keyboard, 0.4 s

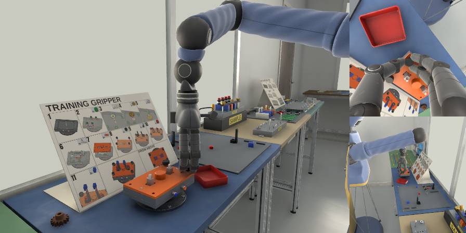R 33 264 649, -1 100 -4, 8 -4 -100, 10, tips 0 -17 177, 15 16 178, -15 14 178. Base. Camera 342, 0 19 98, 100 1 0

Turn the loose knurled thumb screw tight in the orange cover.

> d2 s1 e40 x10
